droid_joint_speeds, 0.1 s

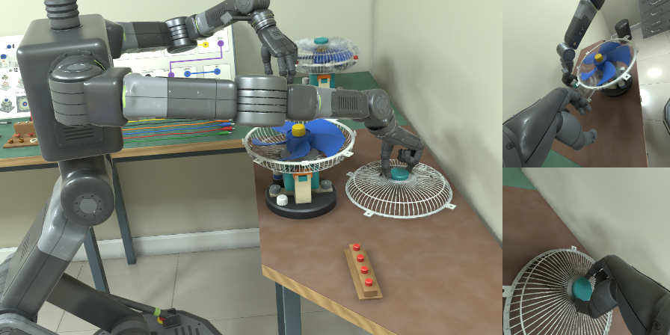R joints 87 21 -110 47 -96 37 -150, 701 -186 54, 0 0 -100, 99 12 0, 27, tips 15 17 124, 15 75 125, 6 44 64, -10 41 57, -22 41 51. L joints 75 38 -57 97 88 -77 -14, 490 95 228, 0 0 -100, -37 93 0, 37, tips 15 -21 124, 24 -72 125, 6 -73 125, -10 -40 66, -21 -39 60. Torso joints 314. Camera 110 -1194 688, 19 86 -47, 96 -26 -7

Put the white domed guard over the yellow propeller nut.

[0.07, 0.41, 0.04, 0.28, 0.05, -0.01, -0.20, 0.87, 0.000, 0.000, 0.000, 0.000, 0.000, 0.000, 0.000, 0.000, 0.000, 0.000, 0.000, 0.000, 0.000, 0.000, 0.000, 0.00, 0.00, 0.00, 0.01, 0.00, 0.00, 0.01, 0.62, 0.000, 0.000, 0.000, 0.000, 0.000, 0.000, 0.000, 0.000, 0.000, 0.000, 0.000, 0.000, 0.000, 0.000, 0.000, 0.000]
